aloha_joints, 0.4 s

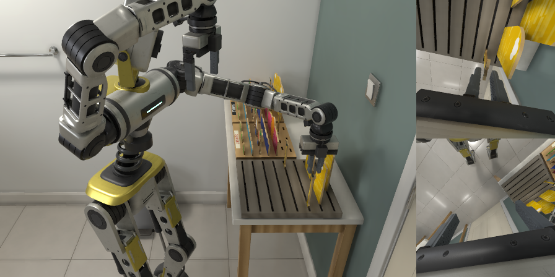R joints 155 11 -102 84 -28 100 -109, 279 1 558, 0 0 -100, 0 100 0, 110. L joints 68 34 -57 70 65 -101 -34, 550 260 185, 0 0 -100, 88 47 0, 19. Torso joints 459. Base. Camera 711 -759 927, -41 74 -54, 88 48 -1
[1.178, 0.598, -0.991, 1.223, 1.138, -1.770, -0.595, 0.17, 2.701, 0.198, -1.785, 1.464, -0.480, 1.748, -1.899, 1.00, 0.459, 0.000, 0.000, 0.000]

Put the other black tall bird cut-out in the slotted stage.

[1.114, 0.588, -1.006, 1.188, 1.105, -1.688, -0.616, 0.17, 2.701, 0.198, -1.785, 1.465, -0.480, 1.748, -1.899, 1.00, 0.459, 0.000, 0.000, 0.000]
